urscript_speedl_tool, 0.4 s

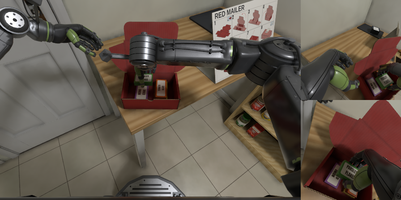R -29 411 401, 0 100 0, 2 0 100, 45, tips 14 15 125, 21 75 126, 4 75 125, -12 75 122, -28 73 109. L -199 323 467, 73 66 -17, -17 -6 -98, 46, tips 15 -15 125, 20 -76 125, 4 -76 125, -12 -76 122, -28 -78 109. Base. Head 0 54. Camera 1324, 0 81 58, 100 0 0

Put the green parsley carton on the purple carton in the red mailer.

speedl(in_tool([0.027, 0.003, 0.011, -0.01, -0.02, -0.02]), a=5) # right
rq_move(175) # right
set_thumb([0.000, 0.000, 0.000]) # right
set_index([0.000, 0.000, 0.000]) # right
set_middle([0.000, 0.000, 0.000]) # right
set_ring([0.000, 0.000, 0.000]) # right
set_little([0.000, 0.000, 0.000]) # right
speedl(in_tool([0.019, -0.064, -0.014, 0.16, 0.20, -0.38]), a=5) # left
rq_move(155) # left
set_thumb([0.000, -0.011, -0.001]) # left
set_index([0.000, 0.007, 0.000]) # left
set_middle([0.000, 0.006, 0.000]) # left
set_ring([0.000, 0.003, 0.000]) # left
set_little([0.000, 0.003, 0.000]) # left
set_base([0.000, 0.000, 0.000])
set_head([0.00, 0.00])
